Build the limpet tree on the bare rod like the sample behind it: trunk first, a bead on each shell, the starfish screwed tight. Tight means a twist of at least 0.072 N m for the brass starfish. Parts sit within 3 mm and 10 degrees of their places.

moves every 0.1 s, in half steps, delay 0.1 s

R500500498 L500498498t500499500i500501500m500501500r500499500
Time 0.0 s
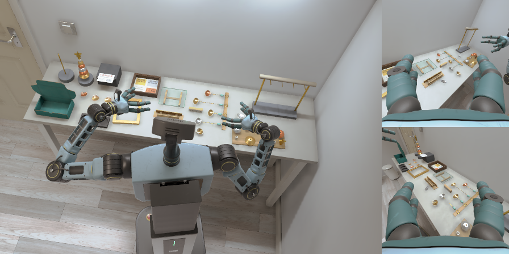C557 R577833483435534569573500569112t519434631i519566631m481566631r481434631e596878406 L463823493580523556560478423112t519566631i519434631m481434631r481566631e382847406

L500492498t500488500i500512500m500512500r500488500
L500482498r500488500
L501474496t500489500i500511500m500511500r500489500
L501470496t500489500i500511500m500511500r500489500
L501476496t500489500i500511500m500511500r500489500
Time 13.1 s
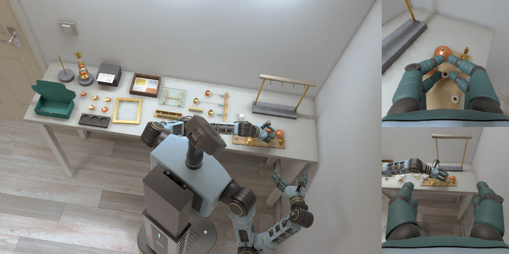C557 R634833403505534594600500495112t519434631i519566631m481566631r481434631e591878336 L638885489579555526531500405000t519510629i519494628m481487631r481513631e518863480

L466408510500512500500i500507497r500484493e477472544
L448394516500518500500t500501501i500498501m500507498r500493498e462468558
L430386523500522500500t500503502i500496502m500504499r500496499e446464567
L422382525500526500500
L417380526500528500500t500501500i500499500m500507497r500493497
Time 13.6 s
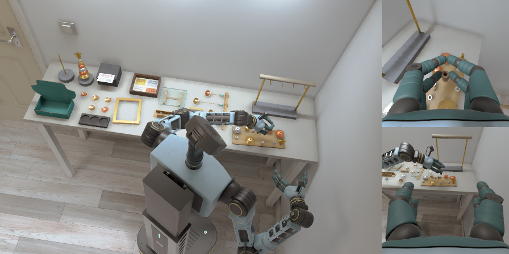C557 R634833403504534594600500495112t519434631i519566631m481566631r481434631e591878336 L628865492582555518521500402001t519511630i519493629m481486631r481514631e510856491

L415380526500530500500t500501501i500495502m500502500r500498500
L415380528500530500500t500501501i500495502
L415380528500528500500r500497500
L418386525500528500500m500503499
L424394524500526500500m500504498
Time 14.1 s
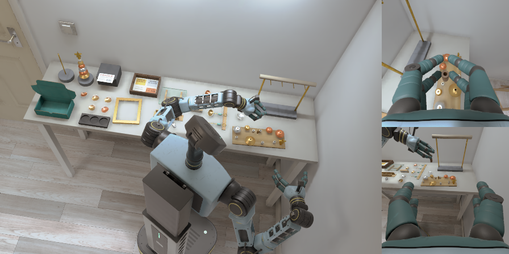C557 R634833403505534594600500495112t519434631i519566631m481566631r481434631e591878336 L613842497583555502502500400007t519512631i519489631m481486632r481514632e499848501

L439414519500520500500r500496499
L455434513500516500500m500505498
L472460509r500495499
hold
Lm500506498r500494498
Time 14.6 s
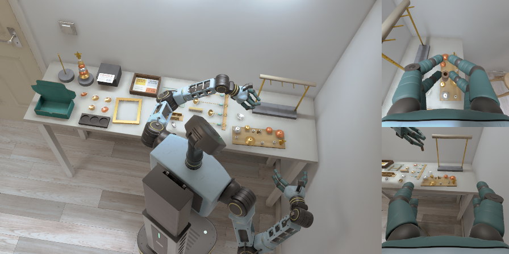C557 R634833403505534594600500495112t519434631i519566631m481566631r481434631e591878336 L605830500583555494492500400007t519512631i519488631m481486631r481514632e495843504

L496496499
hold
Lm500507498r500494498
Lr500494497
Lr500493497 B498505502
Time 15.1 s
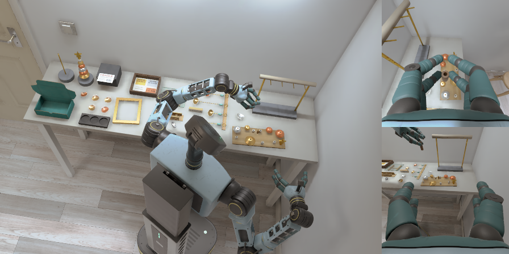C557 R634833403505534594600500495112t519434631i519566631m481566631r481434631e591878336 L604830500583555493492500400007t519512631i519488631m481486631r481513632e495843504

Lm500508498 B493513506
B488522510
Lm500508497 B484531514
Lm500509497r500493497 B480539518
Lr500492497 B476546522
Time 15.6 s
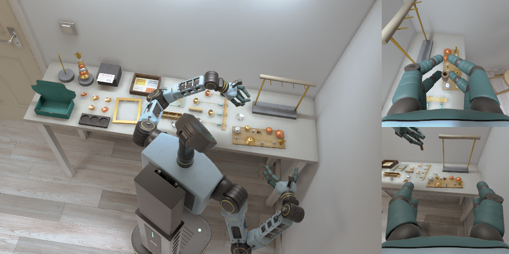C557 R622833409501534594600500498112t519434631i519566631m481566631r481434631e583878340 L589830505583555496495501400007t519512631i519488631m481486632r481513631e482843506

B472551524
Lm500509496 B470556526
B469559527
Lm500510496r500491497 B468560528
B467560529
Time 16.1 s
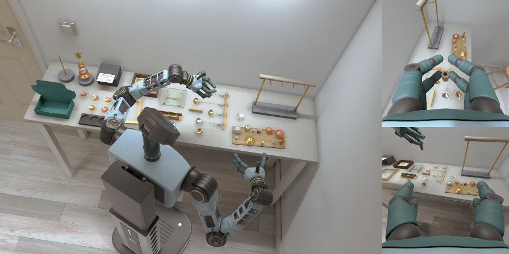C557 R587833424493534594600500508112t519434631i519566631m481566631r481434631e556878351 L545830517583555504505500400007t519512631i519488631m481487632r481513631e441843507

Lm500510496 B468560528
B470557527
Lr500490497 B472553525
Lr500490496 B474547522
Lm500511496 B478541519
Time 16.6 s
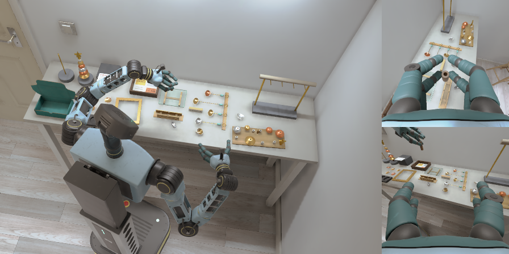C557 R549833437483534593598500518112t519434631i519566631m481566631r481434631e526878361 L498830525583555512515500401007t519512631i519488631m481487631r481513632e395843505

B483533516
Lm500511495r500489496 B487525512
B492516507
B496508503
B499506502
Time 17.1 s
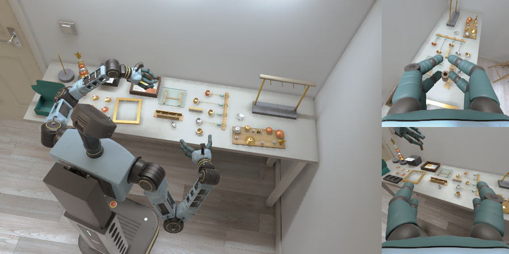C557 R531833441479534592597500522112t519434631i519566631m481566631r481434631e509878365 L476830527582555516519500402007t519512631i519488631m481487631r481513631e371843501

Lm500512495 B500512505
Lr500488496 B501523509
B500534514
Lr500488495 B500543517
B500550520
